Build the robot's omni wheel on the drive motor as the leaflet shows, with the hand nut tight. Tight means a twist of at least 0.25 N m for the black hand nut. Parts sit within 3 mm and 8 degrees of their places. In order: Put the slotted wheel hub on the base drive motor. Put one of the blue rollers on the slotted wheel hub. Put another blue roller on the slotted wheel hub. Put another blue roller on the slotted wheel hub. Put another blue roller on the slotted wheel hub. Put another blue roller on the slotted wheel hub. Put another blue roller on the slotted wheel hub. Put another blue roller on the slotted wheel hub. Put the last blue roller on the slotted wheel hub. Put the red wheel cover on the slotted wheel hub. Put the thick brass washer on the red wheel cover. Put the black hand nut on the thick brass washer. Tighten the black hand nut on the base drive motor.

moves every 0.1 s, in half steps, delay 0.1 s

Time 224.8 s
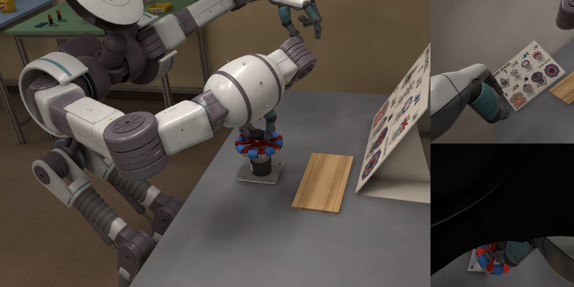C530 R508670548500600501412500548033t521531653i533585654m509584654e445629475 L554631614531595490418532548022t521471653i522413655m509445592e506624742

Rt500503500i500496500m500495500
Ri500496500m500495500
Rt500499500i500501500m500499500
Rt501510498i500497499m499495498
Rt502522494i499491497m499490495
R499500497500502500500t503531491i498485496m499485494
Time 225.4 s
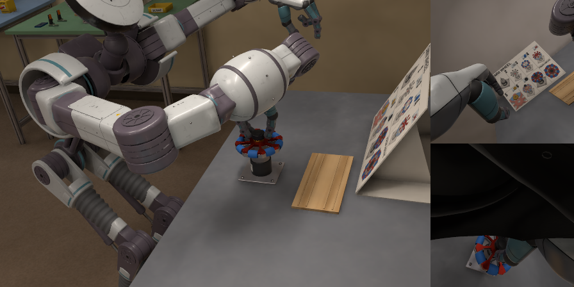C530 R507670548500600500411500546028t521533653i533583654m509581654e447628476 L554631614531595490418532548022t521471653i522413655m509445592e506624742

R498500499500508500500t503529491
R498498499500530500500t504529491i498485496m499485494
R498500499501564498500e456494465
R500500500501590498500
R500500500501600498500i498487496e418492443
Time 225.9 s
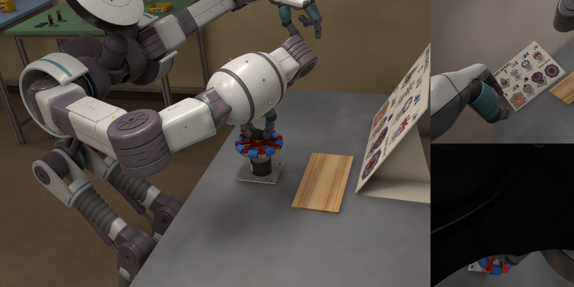C530 R507670548500600499437501578026t518534653i533581654m509580654e438627470 L554631614531595490418532548022t521471653i522413655m509445592e505624742

R501500498503590499500
R501500498503564499500t510530491m499484494
R503500499503544499500e458496476
R504500500501536498500t514529491m499482493
R504498500501536498500
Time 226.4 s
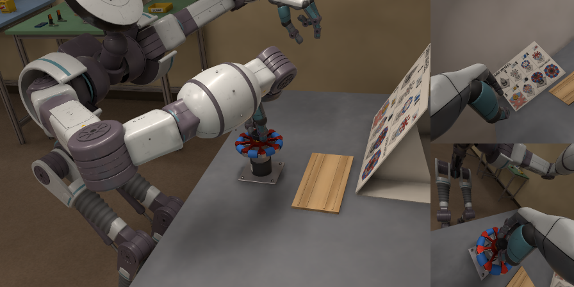C530 R507670548499600499486501599025t514534652i534580654m509582655e425626461 L553631614531595490418532548022t521471653i522413655m509445592e506624742

R500500500500488500500t515529491e508500505
hold
Rt515529491
hold
hold
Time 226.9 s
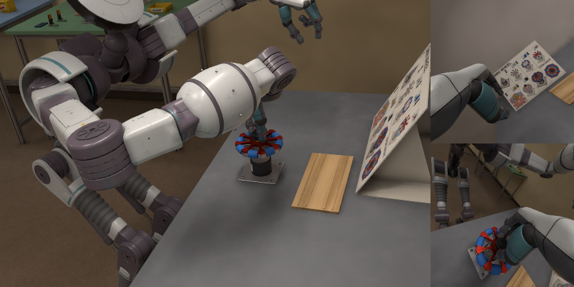C530 R507670548499600499480501598026t517534653i534580654m508580654e426626462 L554631614531595490418532548022t521471653i522413655m509445592e505623742

Rt507516496i499493498m500492497
Rt501500500i500499500m500499500
Rt500499500i500501500m500501500
hold
Rt501500500i500501500
Rt501499500i500501500m500501500
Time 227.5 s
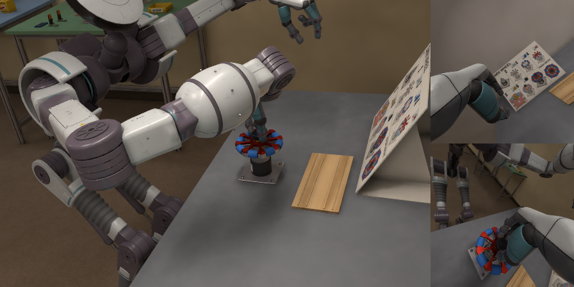C530 R507670548499600499481501598030t516532653i534582654m508583655e426626462 L554631614531595490418532548022t521471653i522413655m509445592e505623742

Rt502495500i500505500m500505500
Rt504491500i499511500m500510499
Rt504491500i500511500m500511499
Rt503495501i500506501m501506500
Rt501499500i500501500
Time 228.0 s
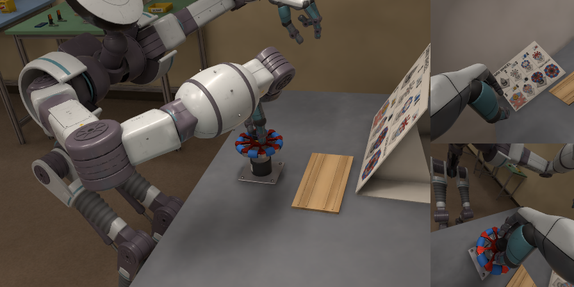C530 R507670548499600499481501598051t521522653i534594655m509594654e426626462 L554631614531595490418532548022t521471653i522413655m509445592e505623742

Ri500499500
hold
hold
Rt501500500
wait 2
R496484491
R488468481501502498500t500498500i500502500m500502500
R482464472502512494500t500494500i500506500m500505500
R476474466502520489500t500491500i500509500m500509500
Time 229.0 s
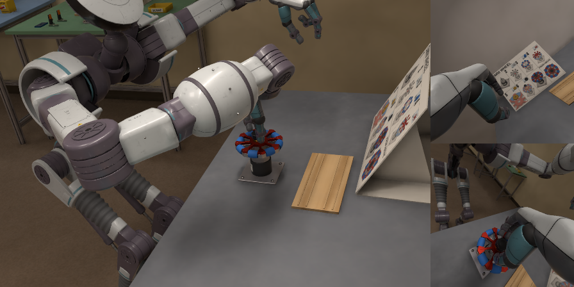C530 R505665545501600500485500599054t521521653i534595654m509596655e421624460 L554631614531595490418532548022t521471653i522413655m509445592e505623742

R474478462502526485500t500489500i500510500m500510500e418490465
R472480461503530483500
R474482462502530482500
R475484465502530482500
R476486466502532482500
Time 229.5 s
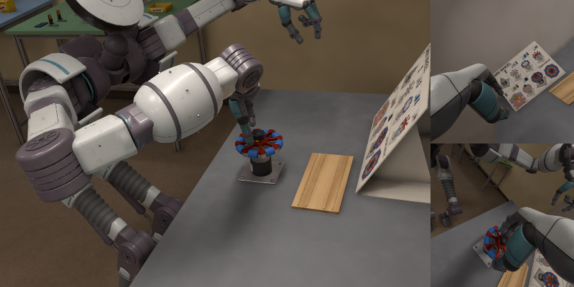C530 R499660535516599499511499599074t521510653i534605654m509605655e399623451 L554631614531595490418532548022t521471653i522413655m509445592e506624742

R476486466501532484500e413494481
R476484466501532487500e414490486
R476484466500532488500
R476486466500534488500
R478486467501534491500
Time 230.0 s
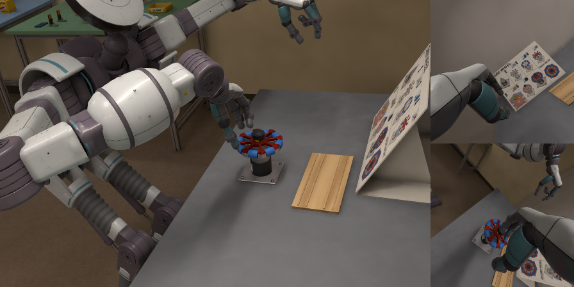C530 R494657527526596493538496593074t521510653i534605654m509605655e377622448 L554631614531595490418532548022t521471653i522413655m509445592e506624742

R478486467503534492500
R478484467503534492500
R477484464502534494500e438496501
R476484463503534495500e440492505
R475482461505534496500
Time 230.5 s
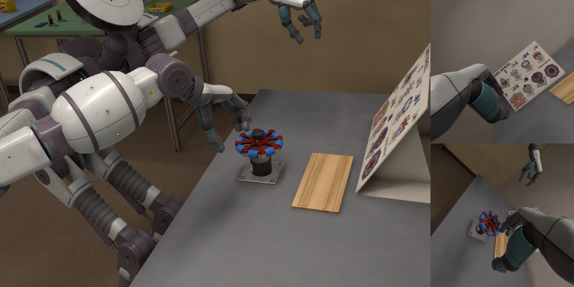C530 R487652516529595486567490574074t521510653i534605654m509605655e360621448 L554631614531595490418532548022t521471653i522413655m509445592e506624742

R473482460507534497500
R476478456507534497500
R474480455507532497500
R476480459504522498500
R477482464503512499500
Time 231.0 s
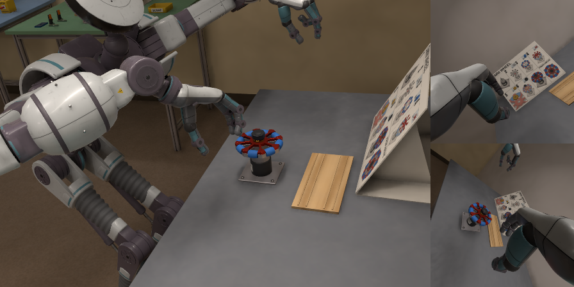C530 R481648506527595484584485552074t521510653i534605654m509605655e346623449 L554631614531595490418532548022t521471653i522413655m509445592e506624742

R488490478
R495498492500502500500
hold
R502500501
hold
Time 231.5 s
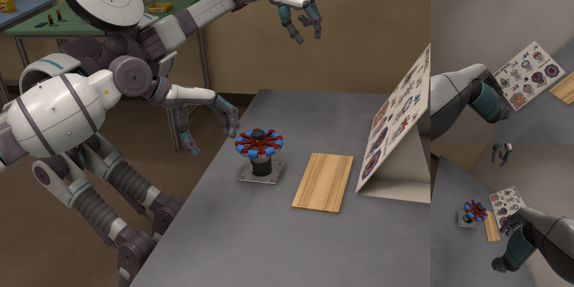C530 R479646502527595484586484549074t521510653i534605654m509605655e343624450 L554631614531595490418532548022t521471653i522413655m509445592e506624742

hold
hold
hold
hold
hold
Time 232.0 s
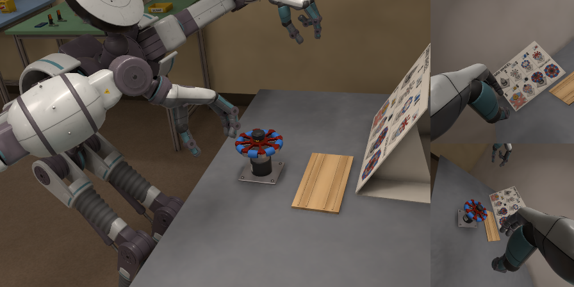C530 R479646502527595484586484549074t521510653i534605654m509605655e344624450 L554631614531595490418532548022t521471653i522413655m509445592e506624742

hold
hold
hold
hold
hold
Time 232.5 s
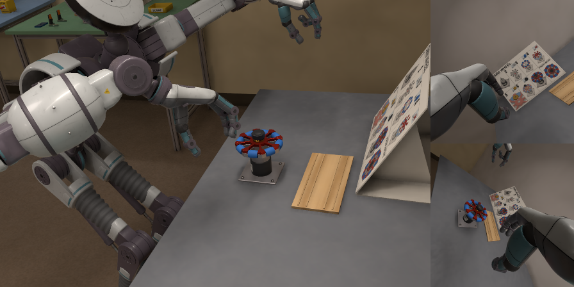C530 R479646502527595484586484549074t521510653i534605654m509605655e344624450 L554631614531595490418532548022t521471653i522413655m509445592e506624742

done
